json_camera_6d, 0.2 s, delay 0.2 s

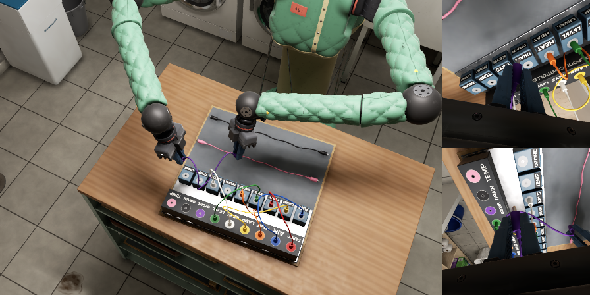R -131 35 1487, 26 57 78, 37 -80 47, 12. L 57 23 1586, -15 75 64, 44 63 -64, 12. Base. Camera 1541, -1 -50 -86
{"right": {"position": [-0.131, 0.035, 1.487], "rotation": [-0.892, -0.164, 0.422, 0.368, -0.805, 0.466], "gripper": 0.012}, "left": {"position": [0.057, 0.023, 1.586], "rotation": [0.882, -0.186, 0.432, 0.445, 0.632, -0.635], "gripper": 0.012}, "base": [0.000, 0.000, 0.000]}

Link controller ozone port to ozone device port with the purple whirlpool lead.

{"right": {"position": [-0.129, 0.097, 1.478], "rotation": [-0.801, -0.014, 0.599, 0.364, -0.805, 0.468], "gripper": 0.000}, "left": {"position": [-0.015, 0.022, 1.592], "rotation": [0.716, -0.146, 0.683, 0.614, 0.598, -0.515], "gripper": 0.000}, "base": [0.000, 0.000, 0.000]}
